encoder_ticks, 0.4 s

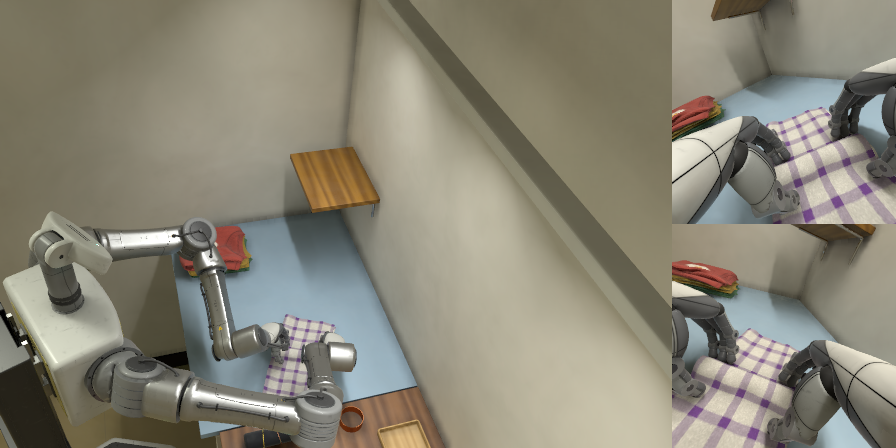R joints 68 63 -93 103 87 -19 17, 640 -202 825, -17 24 -96, 78 63 2, 54, tips 13 16 134, 25 86 135, 6 86 135, -11 87 131. L joints 78 9 -100 100 43 -99 165, 566 -120 825, 22 -19 -96, -70 -72 -2, 44, tips 14 -21 134, 25 -80 135, 7 -81 135, -11 -82 131. Torso joints 716. Base. Camera -132 -1042 2435, 50 54 -68, 77 -63 7
2825,2767,985,3217,3038,1831,2246,54,13,16,134,25,86,135,6,86,135,-11,87,131,2940,2154,915,3181,2540,918,3928,44,14,-21,134,25,-80,135,7,-81,135,-11,-82,131,716,0,0,2048

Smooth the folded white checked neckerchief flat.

2820,2762,985,3210,3036,1834,2244,54,13,16,133,25,86,135,6,86,135,-11,87,131,2935,2152,912,3177,2535,922,3928,44,13,-20,134,25,-81,135,7,-81,135,-11,-81,131,716,0,0,2048
